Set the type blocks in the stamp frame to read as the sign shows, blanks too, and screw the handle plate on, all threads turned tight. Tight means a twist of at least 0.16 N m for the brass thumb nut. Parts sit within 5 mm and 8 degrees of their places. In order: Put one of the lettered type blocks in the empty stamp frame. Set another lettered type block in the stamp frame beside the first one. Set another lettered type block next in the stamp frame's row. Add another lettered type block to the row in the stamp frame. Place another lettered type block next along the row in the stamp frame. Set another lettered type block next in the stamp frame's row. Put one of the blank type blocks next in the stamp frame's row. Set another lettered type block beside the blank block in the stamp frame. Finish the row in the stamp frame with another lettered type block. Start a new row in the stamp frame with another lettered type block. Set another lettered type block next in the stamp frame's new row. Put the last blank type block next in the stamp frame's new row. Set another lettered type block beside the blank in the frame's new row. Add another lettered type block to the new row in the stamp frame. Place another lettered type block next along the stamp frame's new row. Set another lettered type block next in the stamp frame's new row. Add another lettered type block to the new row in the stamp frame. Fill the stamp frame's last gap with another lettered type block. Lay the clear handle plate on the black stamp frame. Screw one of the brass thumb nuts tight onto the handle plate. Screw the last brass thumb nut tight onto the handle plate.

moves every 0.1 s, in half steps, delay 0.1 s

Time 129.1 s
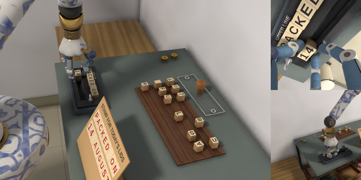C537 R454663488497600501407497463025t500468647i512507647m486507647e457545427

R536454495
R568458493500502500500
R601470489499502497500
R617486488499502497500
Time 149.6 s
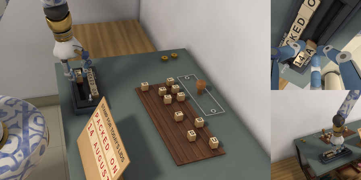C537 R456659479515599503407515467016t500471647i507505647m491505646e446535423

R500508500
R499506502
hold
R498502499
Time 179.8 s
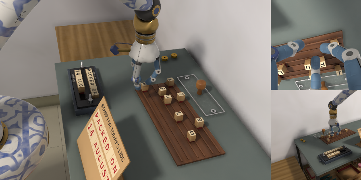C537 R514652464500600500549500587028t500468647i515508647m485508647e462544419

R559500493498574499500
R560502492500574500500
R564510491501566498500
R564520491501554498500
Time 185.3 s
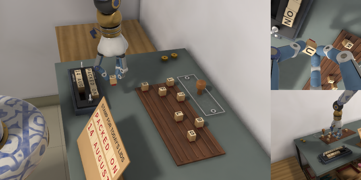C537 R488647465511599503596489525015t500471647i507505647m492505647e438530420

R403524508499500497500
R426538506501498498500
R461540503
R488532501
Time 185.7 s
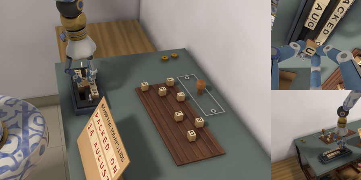C537 R468650467514599504596486525015t500471647i507505647m492505647e428527422

R500518500
hold
hold
R500498500
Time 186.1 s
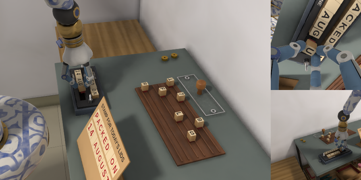C537 R465656467514599504596486526015t500471647i507505647m492505647e429528425

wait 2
R500502500
R499506502499498497500
R498510504497494496500
R498510504497494496500
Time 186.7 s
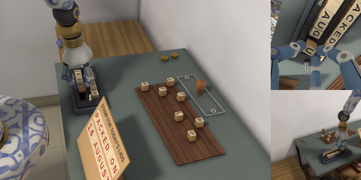C537 R465657467514599504595485526015t500471647i507505647m492505647e429529425

R499510502
R498508499
R500504500
R499502502
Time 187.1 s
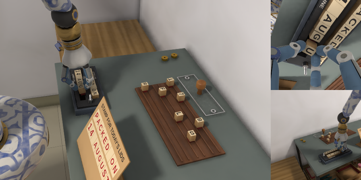C537 R465659468516599503594484529015t500471647i507505647m492505647e429530428

R497502501
R498504499499500502500
R503506499496500509500
R506506501495500515500
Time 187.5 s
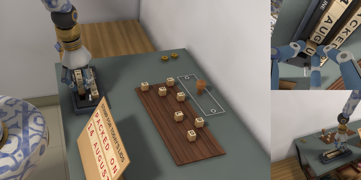C537 R464660468516599503594484529015t500471647i507505647m492505647e429530428

R505508503496500518500
R505506504498500517500
R501506507
R499504506
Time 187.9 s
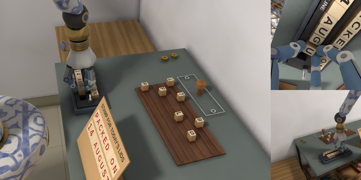C537 R465661468503600500596497529015t500471647i507505647m492505647e437533428

R497504505
R498504504
hold
hold
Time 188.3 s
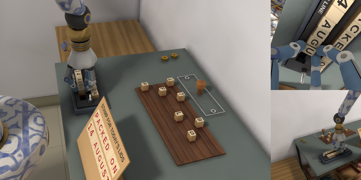C537 R465662470502600500596498529015t500471647i507505647m492505647e438534429

R500500500t500495500i502501500m498501500
Rt500496499
Ri503501500m497501500
Rt500495499i503501500m498501500
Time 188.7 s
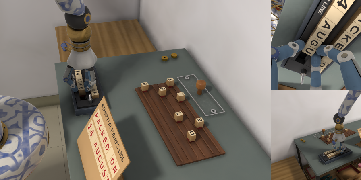C537 R465663470502600500596498529019t500468647i508505647m491505646e438534429

Rt500496500i501500500m499500500
Rt500497501i499500500m501500500
Ri499500500
hold
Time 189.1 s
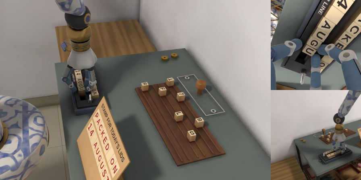C537 R465663470502600500596498529024t500464646i510506647m489506646e438534429

hold
hold
R500488500
R503476499
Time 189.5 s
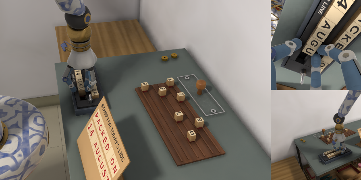C537 R465663470502600500596498529023t500464647i509506647m490506646e438534429

R515464492500504500500
R534456485499510502500t500501500i501500500
R564462474499526502500
R590474462500542500500
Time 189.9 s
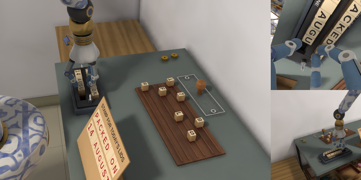C537 R467657468502600500596498527023t500464647i509506647m490506646e437531425

R599486457500550500500
R600496455500552500500
R601500454500552500500
R598500450500552500500
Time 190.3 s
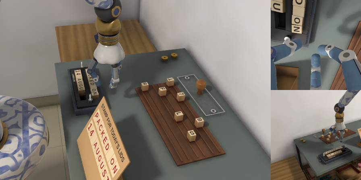C537 R490652459501600499600499490023t500464647i510506647m490506646e443532422

R595500447500554500500
R594500446500554500500
R592500440500552500500
R589500437501552498500
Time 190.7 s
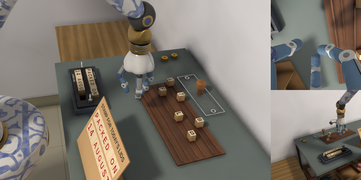C537 R511652447500600499587500451023t500464647i510506647m490506646e453538420

R587500431501554498500
R584500430500552500500
R584500430500552500500
R582502429499550497500
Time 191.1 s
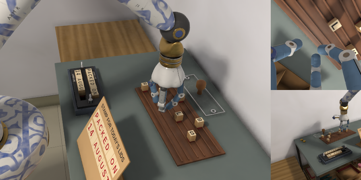C537 R530652431499600500560500420023t500464647i510506647m490506646e464545417

R576510432499542497500
R565520441501530498500
R540526464501514498500
R516528486
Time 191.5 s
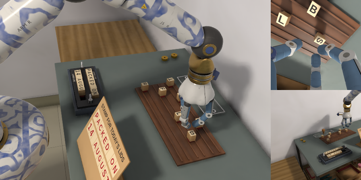C537 R547654417499600500532500405023t500464647i510506647m490506646e474555413

R504516497
R500504500
hold
hold
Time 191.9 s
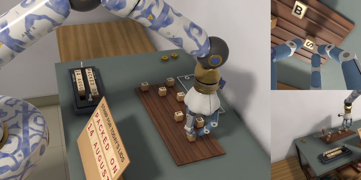C537 R549658415500600500531500405023t500465647i510506647m490506646e476558412

hold
hold
R500510500
R501522498
R501522498
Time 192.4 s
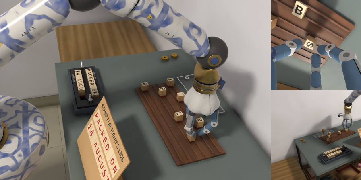C537 R549658415500600500531500405023t500465647i510506647m490506646e477558412

R498518499
R497512501
R499508502
hold
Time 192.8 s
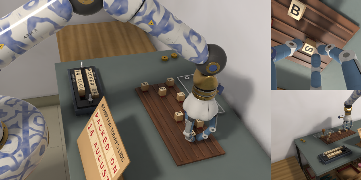C537 R549662415500600500531500405023t500465647i510506647m490506646e478560412

hold
hold
R500500500t500506500i498498500m501499500
hold
Rt500506500i498498500
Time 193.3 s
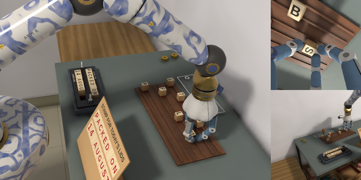C537 R549663415500600500531500405020t500467647i510506647m490506646e478560413

Ri498499500
Rt500505499i497498500
Rt500506499m502499500
Rt500508498i497497499m503499500
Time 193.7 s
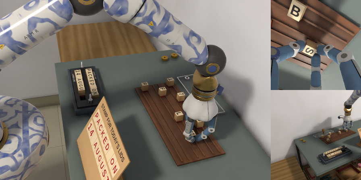C537 R549663415500600500531500405017t500471647i508505648m491506647e478560413

Ri496496498
Ri497495498m502497499
Rt500505498i498494498m502496498
hold
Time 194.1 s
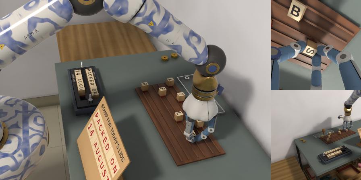C537 R549663415500600500531500405015t500472647i507506648m492506647e478560413

hold
R500488500
R500474500
R496454503
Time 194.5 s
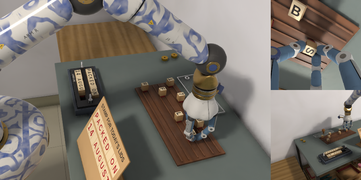C537 R549662415500600500531500405015t500471647i508505648m492505647e478560413

R485440508500498500500
R454440526498484499500
R422452544496466500500
R407468553496454500500
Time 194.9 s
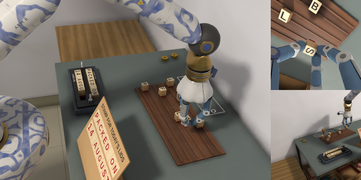C537 R544651418501600500536500407015t500471647i508505648m492505647e471551413

R403484553496448498500
R403496553496446498500
R402498554495444497500
R404500555496444498500
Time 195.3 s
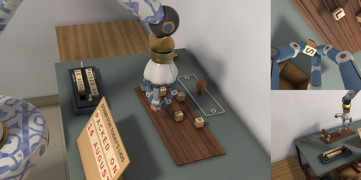C537 R521647431504600497572495431015t500471647i508505648m492505647e456537416

R405500553497446496500
R405500553497446496500
R402498554497446496500
R405500553499446497500
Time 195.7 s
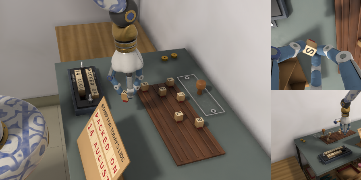C537 R502647442508600497592491462015t500471647i508505648m492505647e443530416

R403500553499446497500
R403502553499446497500
R406506552502448496500
R417522546501460498500
